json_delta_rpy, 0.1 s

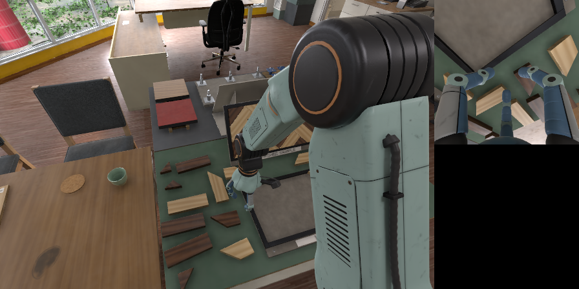R 365 0 77, -8 1 -100, -42 91 4, 49, tips 0 -32 146, 28 16 147, -28 16 147. Base. Camera 48 188 722, 66 -19 -72, -27 -96 0

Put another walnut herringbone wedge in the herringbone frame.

{"arm": {"position": {"x": 2.5, "y": 3.3, "z": -0.5}}}
